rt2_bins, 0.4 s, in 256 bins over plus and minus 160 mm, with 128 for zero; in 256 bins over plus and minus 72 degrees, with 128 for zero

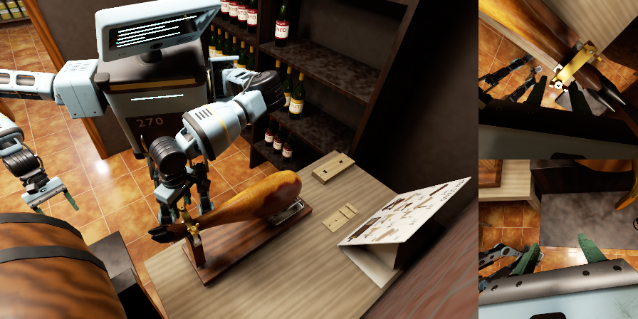R 338 -368 175, 42 32 -85, 61 -79 1, 75. L 477 46 308, 0 1 -100, 76 -65 -1, 44. Base. Camera 944 121 942, -70 14 -70, 19 98 1

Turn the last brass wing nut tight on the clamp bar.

0 128 128 128 128 128 128 81 128 128 128 128 128 130 255 128 128 128
